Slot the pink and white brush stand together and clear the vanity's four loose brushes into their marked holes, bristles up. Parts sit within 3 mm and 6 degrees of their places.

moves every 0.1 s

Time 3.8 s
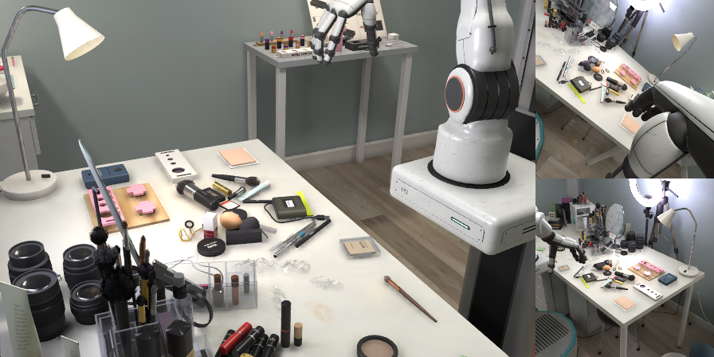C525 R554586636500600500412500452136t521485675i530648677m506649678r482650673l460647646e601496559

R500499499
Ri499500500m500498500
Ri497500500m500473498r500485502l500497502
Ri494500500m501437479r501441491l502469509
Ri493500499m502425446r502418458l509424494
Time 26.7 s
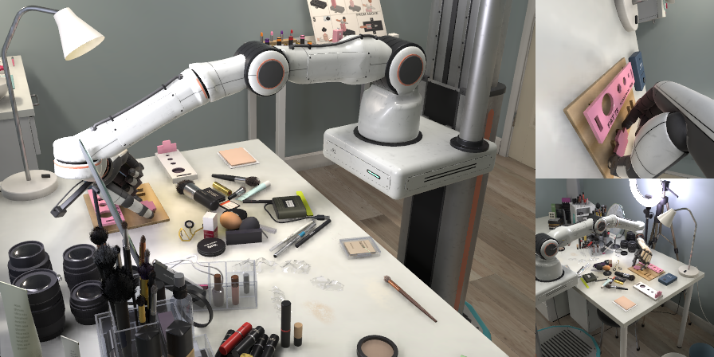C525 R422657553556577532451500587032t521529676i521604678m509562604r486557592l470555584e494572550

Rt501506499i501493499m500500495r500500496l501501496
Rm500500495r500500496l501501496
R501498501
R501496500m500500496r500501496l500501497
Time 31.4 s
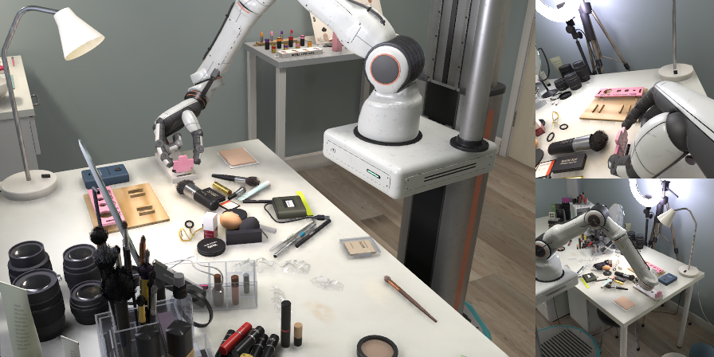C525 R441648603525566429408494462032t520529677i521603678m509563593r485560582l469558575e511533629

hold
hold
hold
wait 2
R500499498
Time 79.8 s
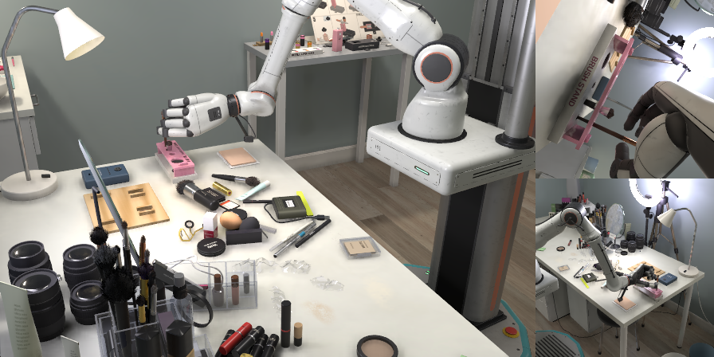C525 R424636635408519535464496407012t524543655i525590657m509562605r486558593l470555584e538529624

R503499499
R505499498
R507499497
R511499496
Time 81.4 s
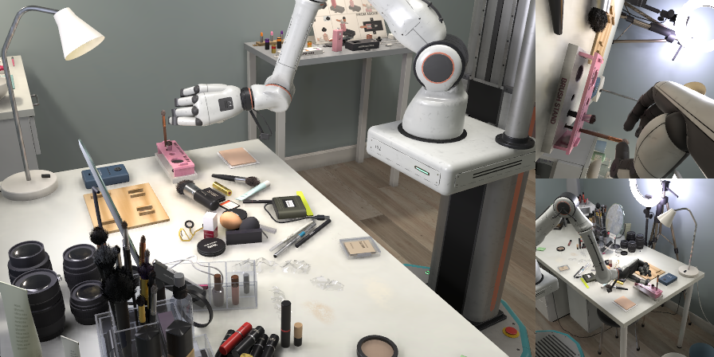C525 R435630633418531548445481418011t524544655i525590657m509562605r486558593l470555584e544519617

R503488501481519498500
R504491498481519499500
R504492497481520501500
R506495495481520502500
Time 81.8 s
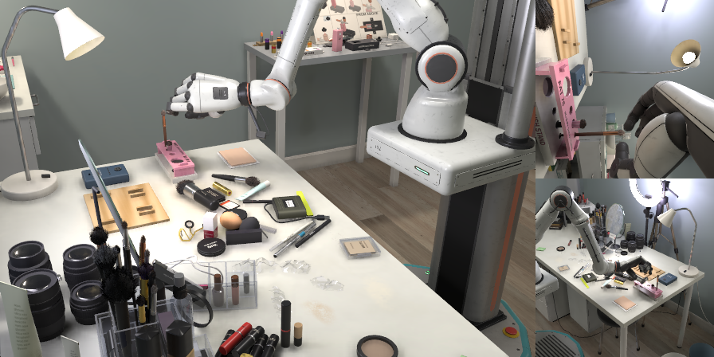C525 R437627633433547558426460446011t524544655i525590657m509562605r486558593l470555584e547513608

R508498492481519503500
R510500490481519503500
R511502489482520504500
R513504489483520504500
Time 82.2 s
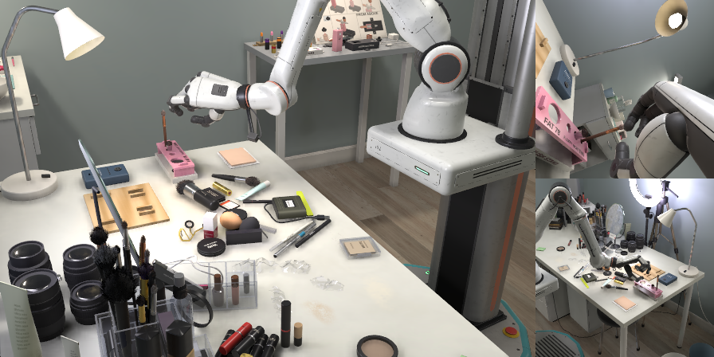C525 R442629629447561559418446483011t524544655i525590657m509562605r486558593l470555584e548511599

R515506488483521504500
R517506488484522505500
R519507487485522505500
R521508487485522505500
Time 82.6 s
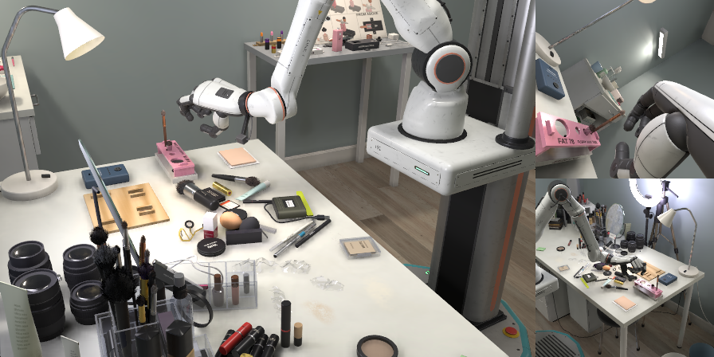C525 R451632624460573556423440523011t524544655i525590657m509562605r486558593l470555584e548511589

R521508487484522505500
R520507487484521505500
R519506488485521505500
R518506488484522506500
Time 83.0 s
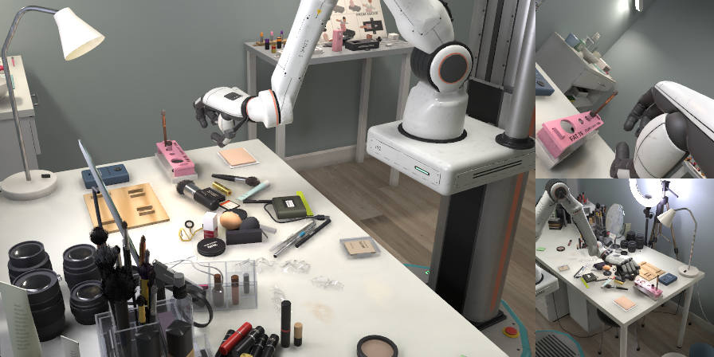C525 R460636618469582548442444559011t524544655i525590657m509562605r486558593l470555584e549510582

R517507487484521506500
R517507487484521506500
R517507488485521506500
R517508488484521505500
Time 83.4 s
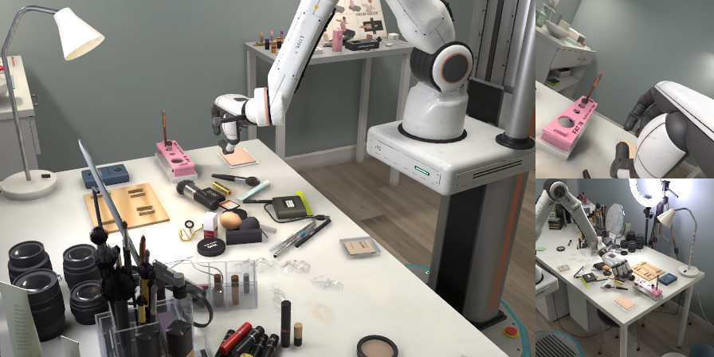C525 R467640611473589536470457585011t524544655i525590657m509562605r486558593l470555584e551510578

R517509487484522505500
R517510487485522505500
R516511487485522505500
R516512487485522505500
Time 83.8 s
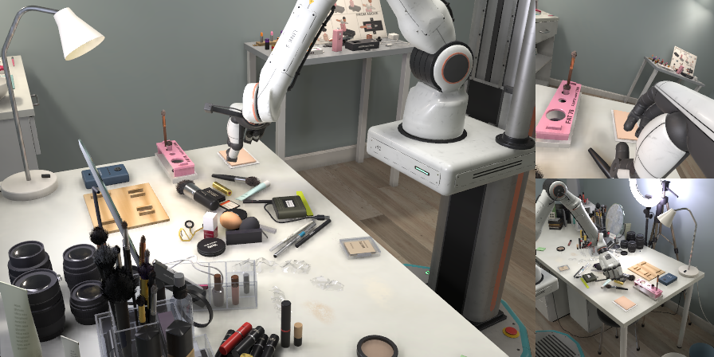C525 R474645605474594523504477597011t524544655i525590657m509562605r486558593l470555584e552510576

R516513485486522505500
R515516485486522504500
R513517485487520503500
R509518490491515502500
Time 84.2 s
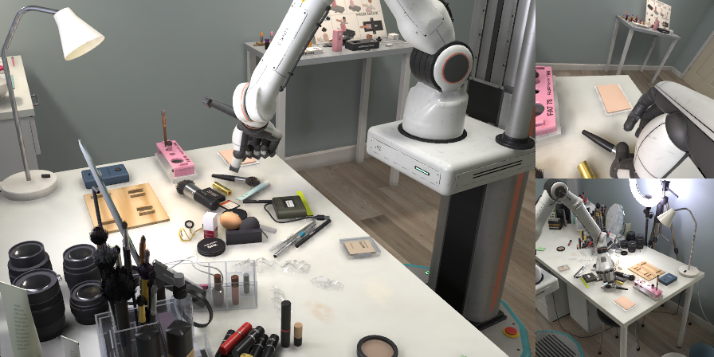C525 R480652598473595514535497594011t524544655i525590657m509562605r486558593l470555584e550511576

R505516494495508501500
R503511498497504500500
hold
hold
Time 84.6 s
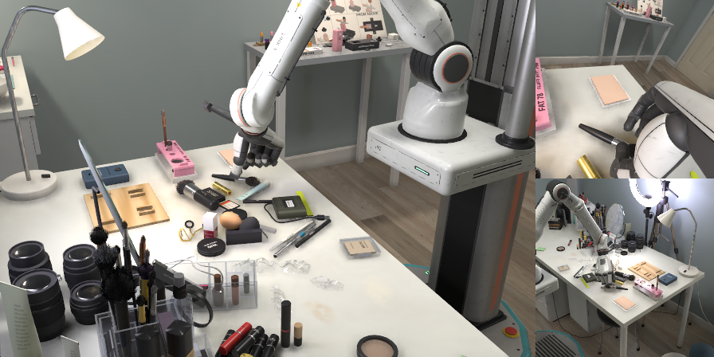C525 R481656597473595512540500592011t524544655i525590657m509562605r486558593l470555584e548513575

hold
hold
hold
R500499501
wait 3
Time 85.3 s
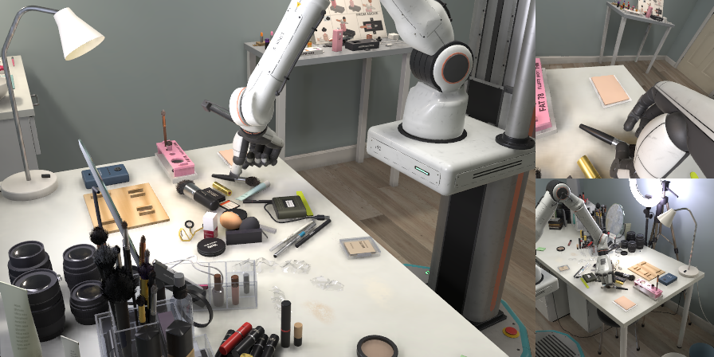C525 R481656597473596512540500592011t524544655i525590657m509562605r486558593l470555584e548513575

R500507500500503500500
R499515500500505500500
R499518500500504500500
R500516500
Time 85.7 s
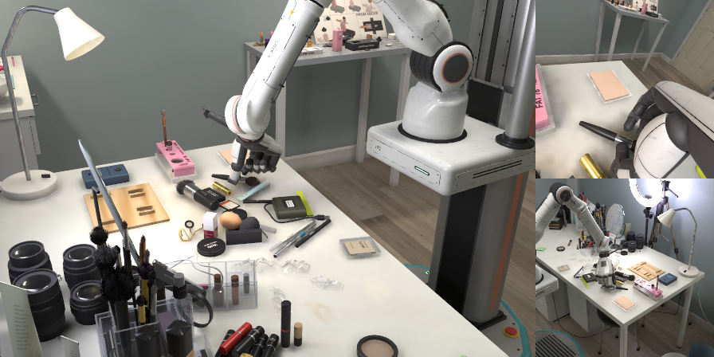C525 R480661597474596513545500589011t524544655i525590657m509562605r486558593l470555584e544517574

R501509500
hold
hold
hold
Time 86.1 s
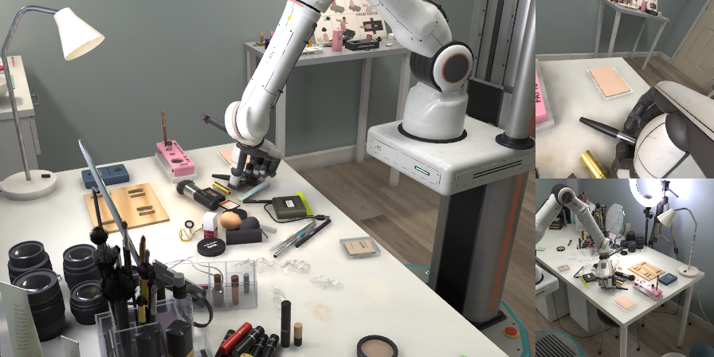C525 R480663597474596513545500589011t524544655i525590657m509562605r486558593l470555584e542519574

Rt500502500i500497500
Rt500504500i501494500
Rt500504500
Rt500504500i501494500
Ri500494500
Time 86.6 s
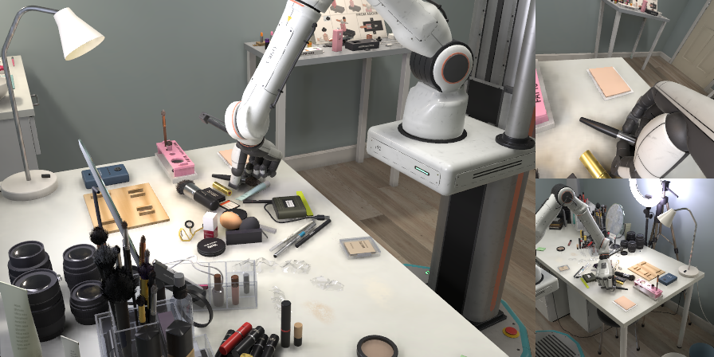C525 R480663597474596513545500589004t524548655i526584657m509562605r486558593l470555584e542519574

Rt500503500i500494500
R500500501t500499499i500499498m500500499
Rm500500498r500500498l500500498
Rm500500497
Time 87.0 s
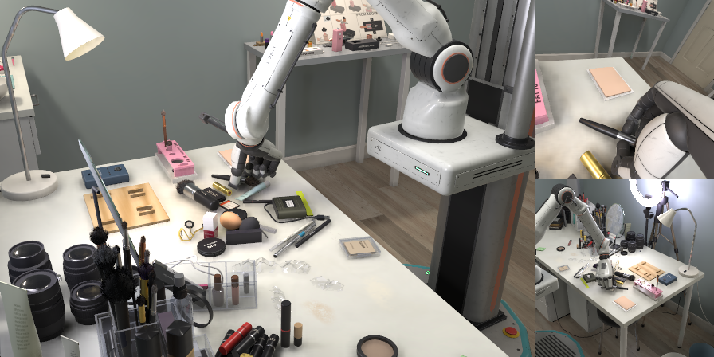C525 R480664597474596513545500589003t524547655i526582656m509562604r486558593l470556584e542519574

R501498500t500502500i500499500r500500498l500500498
R501496500m500500498r500500498
R501494500
R501492501
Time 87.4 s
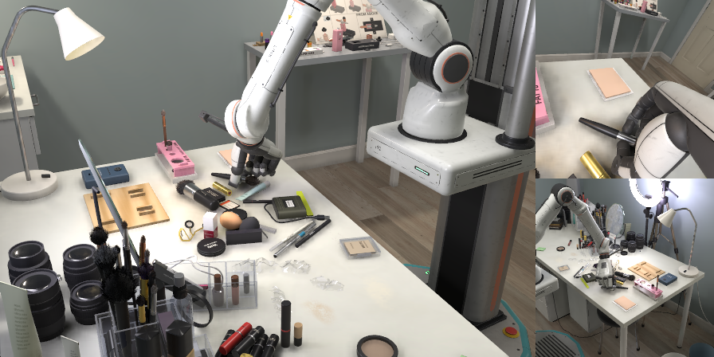C525 R480662597474596513545500589003t524548655i526582657m509562601r486557590l470556582e543518574

R501490501l501501499
R501488500
R500486500
R500486500
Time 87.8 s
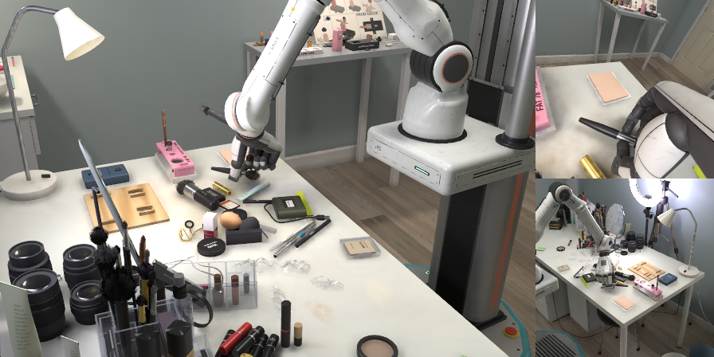C525 R480658597474596513545500589003t524548655i526582657m509562601r486557590l470556581e546515575

R501492501
R501497501
hold
hold
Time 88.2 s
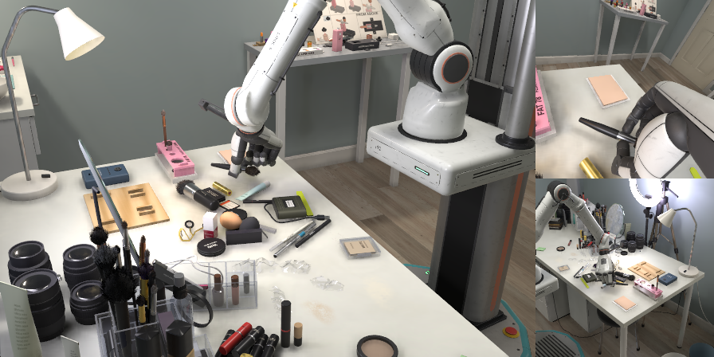C525 R480656597474596513545500589003t524548655i526582657m509562601r486557590l470556581e547514575

R498491502502497499500
R495483505505492498500
R491481509508486497500
R488483513511481496500
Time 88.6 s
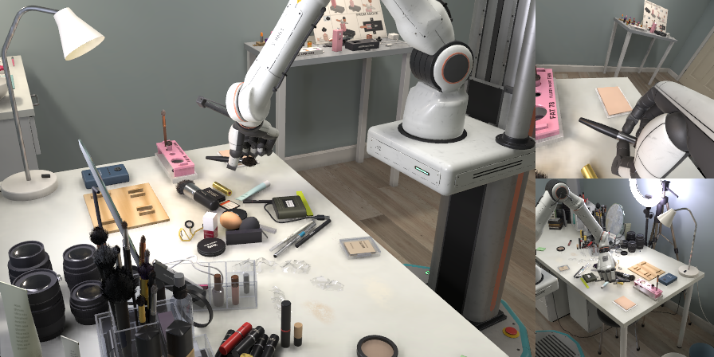C525 R477649600475595517530490595003t524548655i526582657m509562601r486557590l470556581e549512575

R486486513513479495500
R485488512514478494500
R484488511515478495500
R484488510515478495500
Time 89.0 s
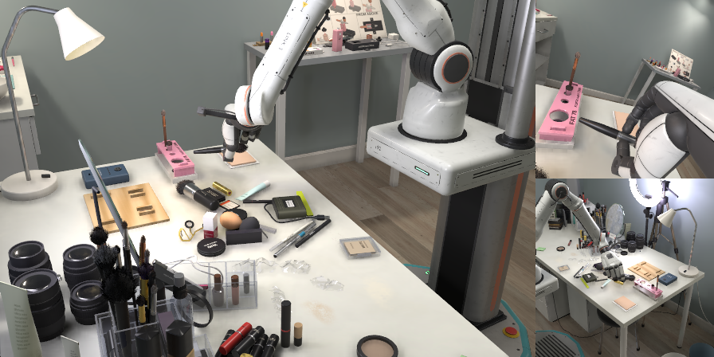C525 R471644606477593529496469595003t524548655i526582657m509562601r486557590l470556581e549512575

R484489508515479495500
R483488508515479495500
R484488509516479495500
R485487509516479495500
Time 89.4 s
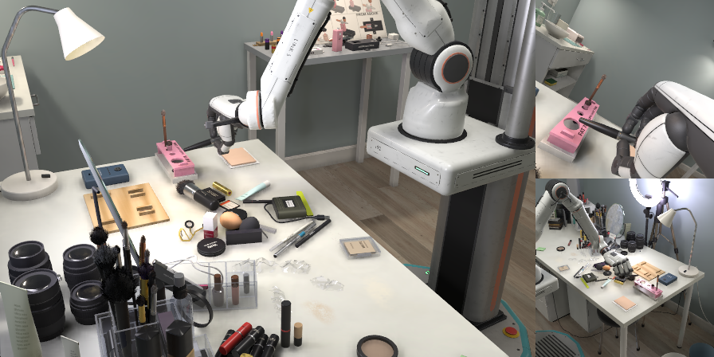C525 R464639610475588540468453582003t524548655i526582657m509562601r486557590l470556581e549512576

R485487508516479495500
R484487509516479495500
R485487509516479495500
R485487510516479495500
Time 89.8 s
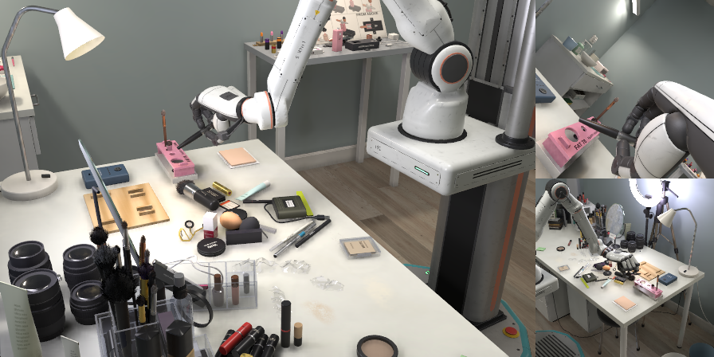C525 R456633614468580552441441555003t524548655i526582657m509562601r486557590l470556581e549511579

R486489510516479495500
R486490510517480495500
R486491510517480495500
R486493510516479494500
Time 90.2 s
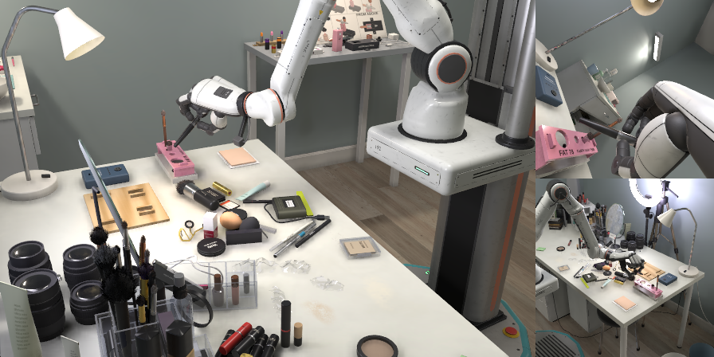C525 R448628619457567560422439513003t524548655i526582657m509562601r486557590l470556581e549510585

R487494509515479495500
R488495507516479495500
R489497505516479495500
R488497504516479495500
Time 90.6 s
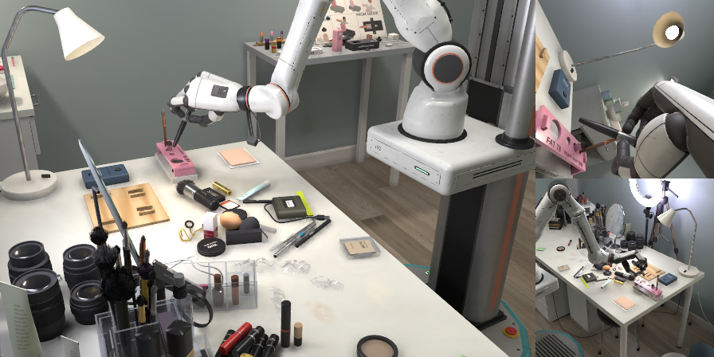C525 R442625622444556561419448474003t524548655i526582657m509562601r486557590l470556581e549510593

R489497502516479495500
R489497500516479495500
R489497499516479495500
R490497498516480496500
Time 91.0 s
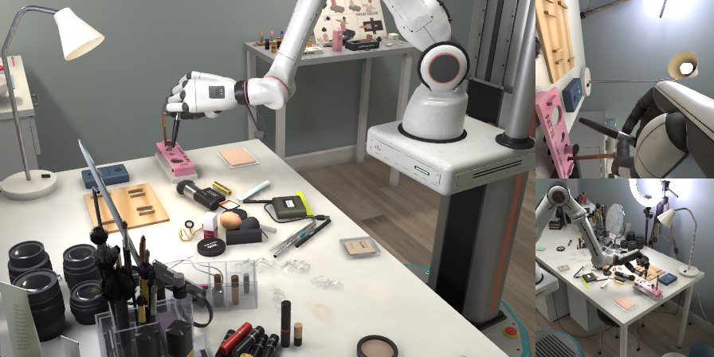C525 R435624621430546555429465439003t524548655i526582657m509562601r486557590l470556581e550510601

R491498499517481496500
R492499500518481496500
R493501501518482496500
R494504503517484497500
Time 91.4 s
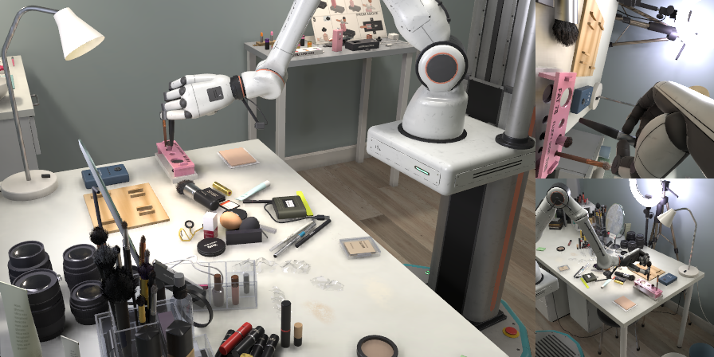C525 R431623620420537547445487418003t524548655i526582657m509562601r486557590l470556581e551510606

R496508503513488498500
R498510502508493498500
R499506501504496499500
hold
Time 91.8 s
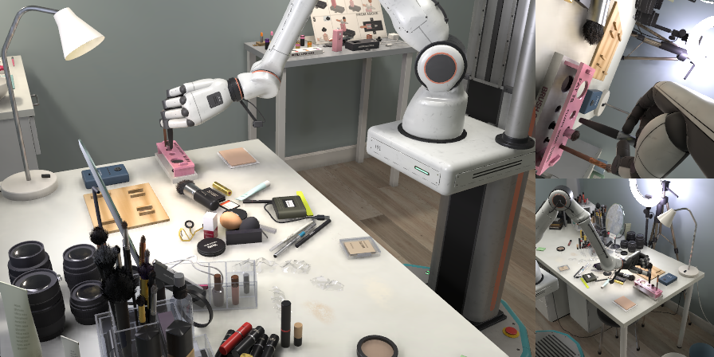C525 R430627621415532542456501410003t524548655i526582657m509562601r486557590l470556581e549512609

hold
hold
hold
R502501500499501500500
R503505499498501500500
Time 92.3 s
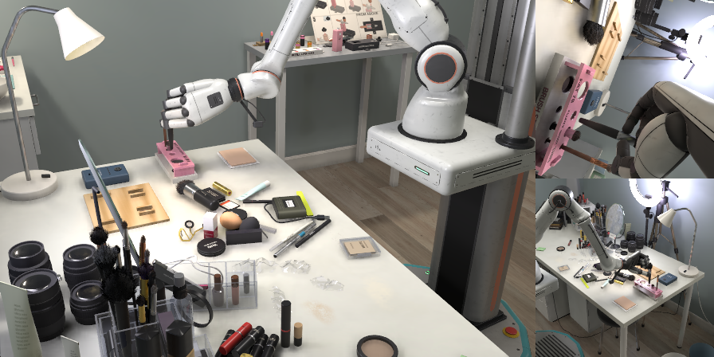C525 R430627621416533542455500411003t524548655i526582657m509562601r486557590l470556581e548512610

R503508499
R501509499
R501511500
R501513500
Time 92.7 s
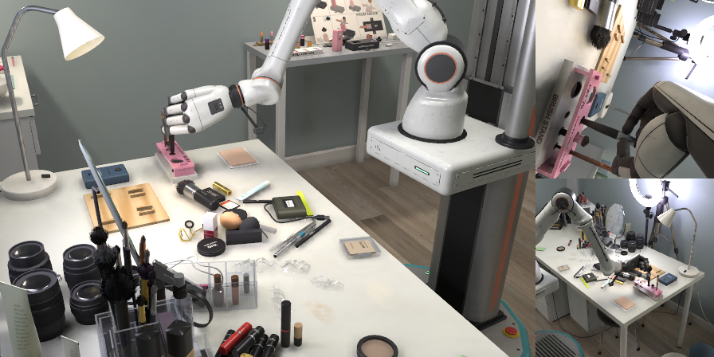C525 R430631621416534542455499411003t524548655i526582657m509562601r486557590l470556581e546515610

R501513500
R501513500
R501511500
R501511500
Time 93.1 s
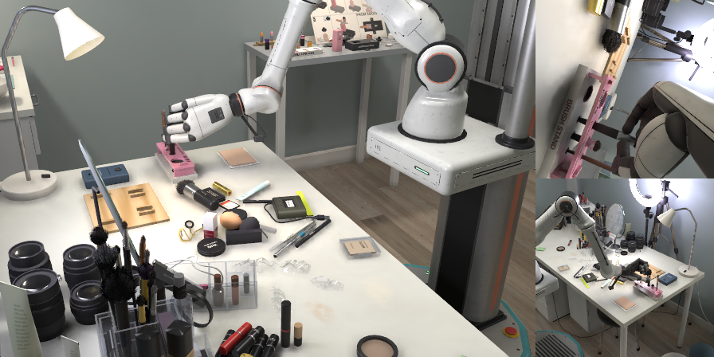C525 R430638621416533542455499411003t524548655i526582657m509562601r486557590l470556581e542519612

R501508500
R501506499
hold
hold
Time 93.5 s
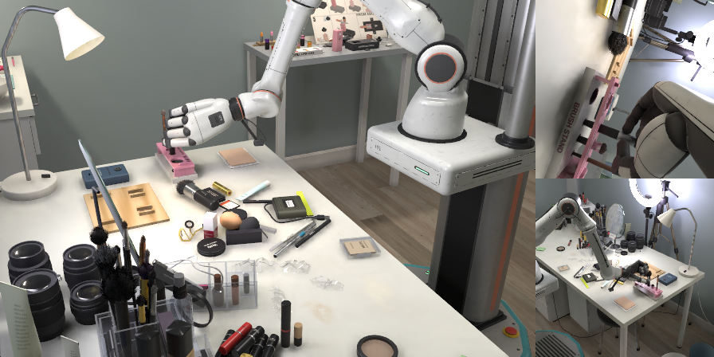C525 R430640621416533542455499411003t524548655i526582657m509562601r486557590l470556581e540521612

hold
R501499500
hold
Rt500501500i500499500
Rt500499500i500501500
Rt500498500i500502500
Rt500497500i500502500
Ri499503500
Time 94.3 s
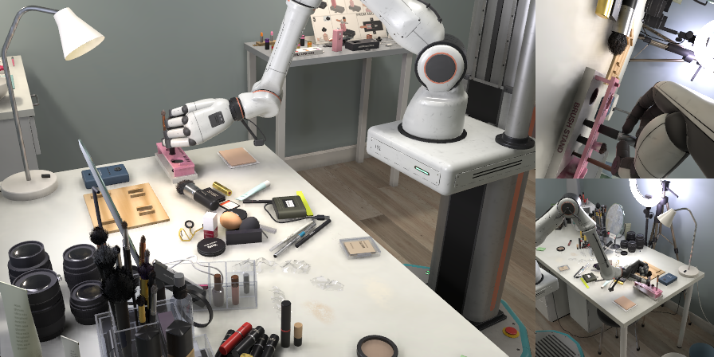C525 R430640621416533542455499411006t524546655i526584657m509562601r486557590l470556581e540521612

Rt500501500i499503500m500500502r500500502l500499502
Rm500500503r500500503
Rm500500503l500500502
Rr500500502l500500502
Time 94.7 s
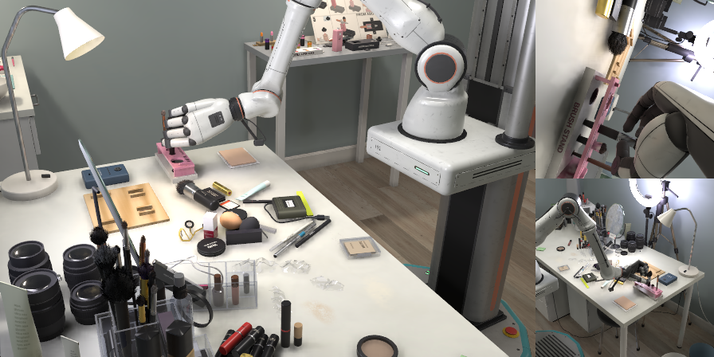C525 R430640621416533542455499411006t524546655i525587657m509561604r486557592l470556583e540521612

hold
hold
Rm500500501
hold
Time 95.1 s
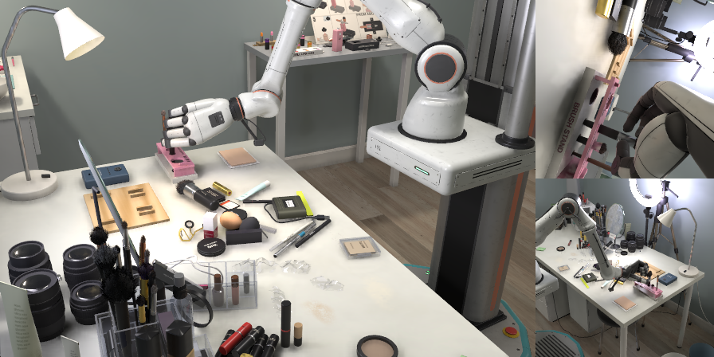C525 R430640621416533542455499411006t524547655i525587657m509561605r486557594l470556585e540521612

R502499499
hold
hold
hold
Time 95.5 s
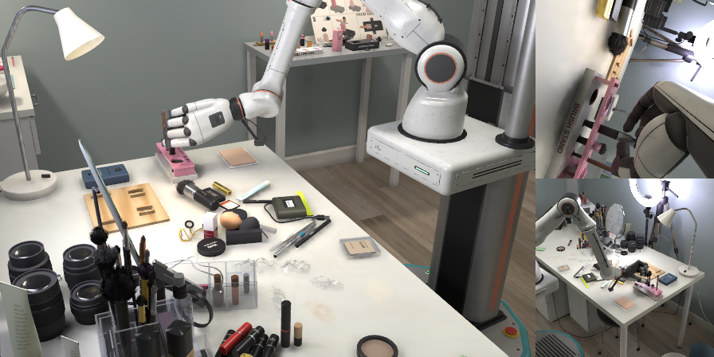C525 R430640621416533542455499411006t524547655i525587657m509561605r486557594l470556585e540521612

hold
hold
Rt501496499i500504499
hold
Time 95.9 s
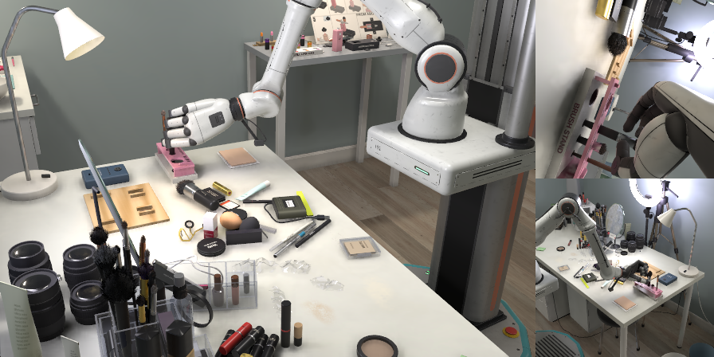C525 R430640621416533542455499411008t524546655i525588657m509561605r486557594l470556585e540521612

Rt500497500
hold
hold
hold
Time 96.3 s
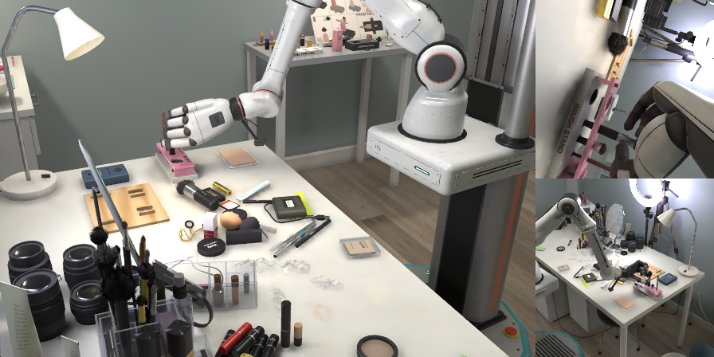C525 R430640621416533542455499411012t524543655i525591656m509561605r486557594l470556585e540521612

R503499499
R506499498
R509498496
R513498494
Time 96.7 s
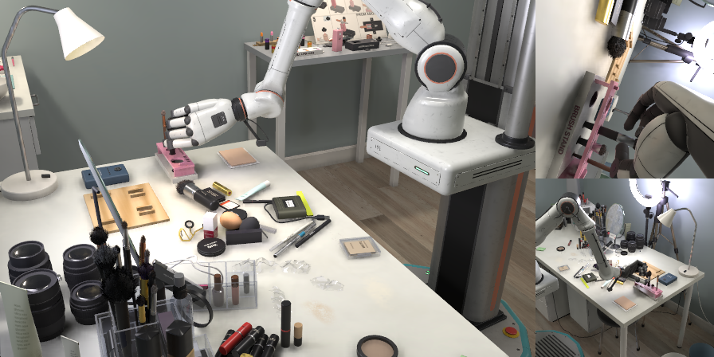C525 R432640620416534542455499411012t524543655i525591656m509561605r486557594l470556585e541520612

R517497491
R523497488
R525495488
R524495489
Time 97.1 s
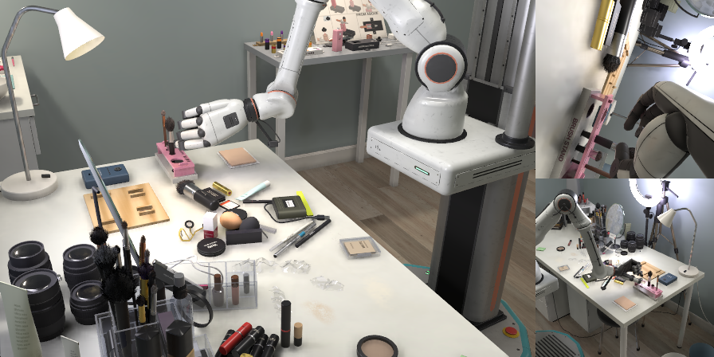C525 R441639615416533542455499411012t524543655i525591656m509561605r486557594l470556585e544516610

R520495491
R514497493
R508498496
hold
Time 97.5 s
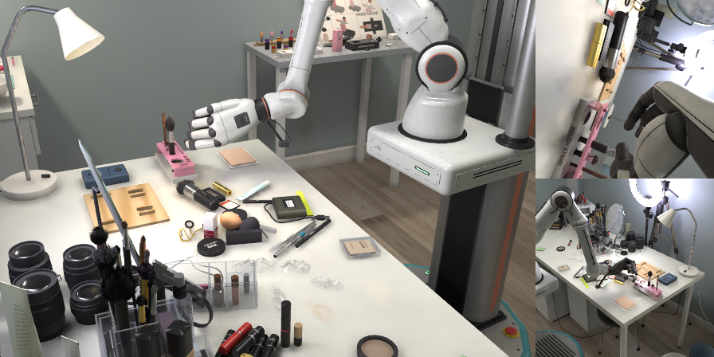C525 R447638612416533542455499411012t524543655i525591656m509561605r486557594l470556585e547514608

hold
hold
hold
R504495495497500497500t500499500i499501500
R506492490493499493500t500494500i499506500
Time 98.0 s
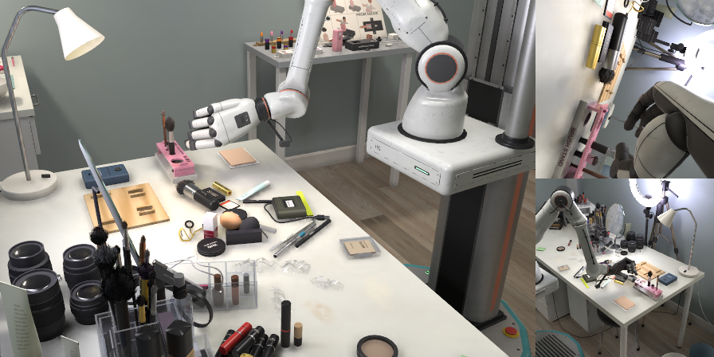C525 R448637611416536541455498411013t524542655i525591656m509561605r486557594l470556585e548513607

R504494487488499488500
R500500486484500483500
R497502485482501480500
R498502485482501479500
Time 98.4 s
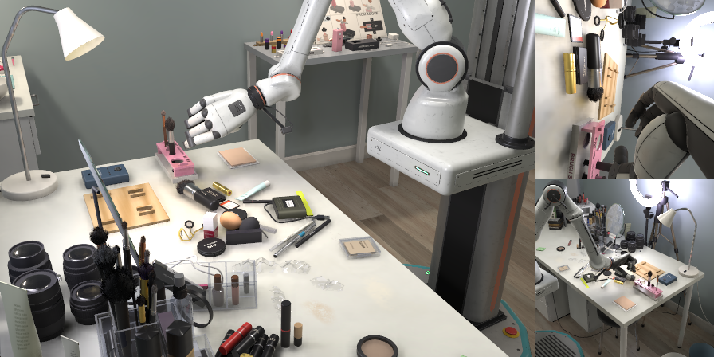C525 R449638604427561531454489412021t524537655i524597656m509561605r486557594l470556585e555507605

R499502485483502480500
R499502485484503480500
R499502483484503481500
R500502482485503481500
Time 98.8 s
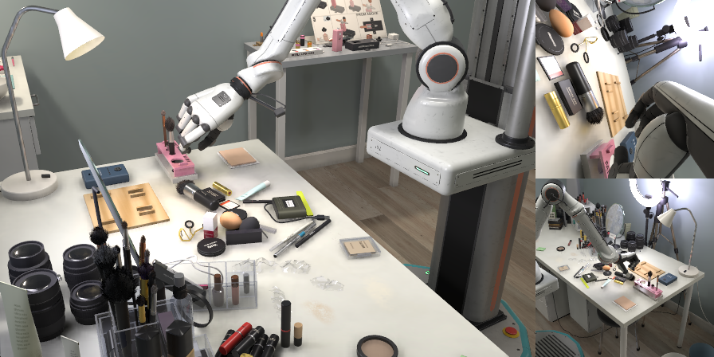C525 R449641597450585515446483417021t524537655i524597656m509561605r486557594l470556585e555506604

R501503481486503481500
R501504482488504481500
R501505483489505480500
R500505483489505480500
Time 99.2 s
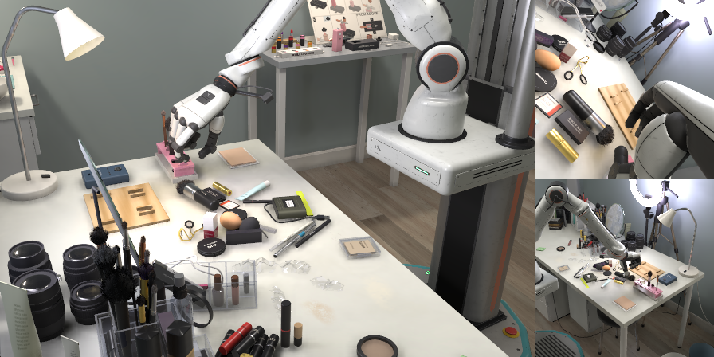C525 R450643588477597501437485424021t524537655i524597656m509561605r486557594l470556585e551509603

R499505482489505480500
R500505481489506479500
R501508481490506479500
R501513482491506479500
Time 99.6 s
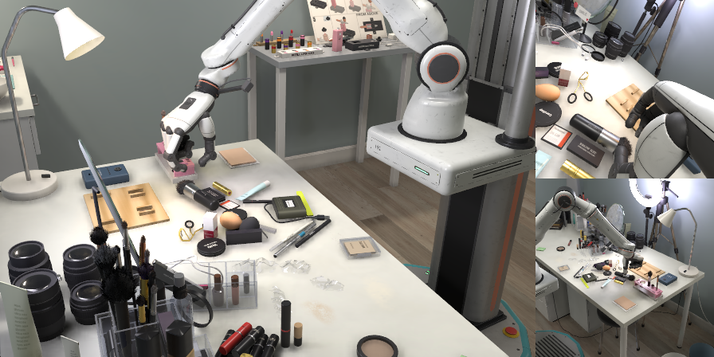C525 R451647580507599486428495431021t524537655i524597656m509561605r486557594l470556585e542516603

R501516487494505484500
R502517493497503491500
R502511497498502497500
hold
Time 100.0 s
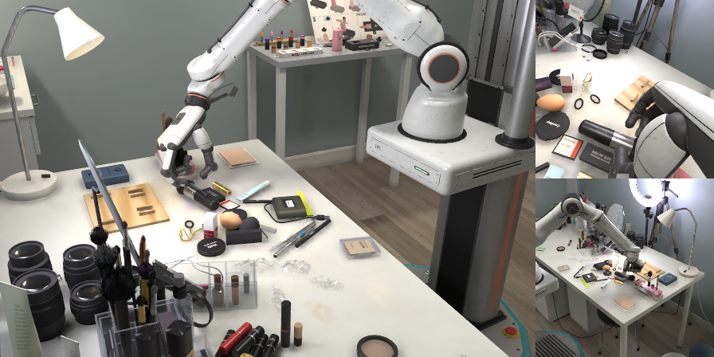C525 R452654575523595479424504435021t524537655i524597656m509561605r486557594l470556585e535524603

hold
hold
R501508498
R500516497
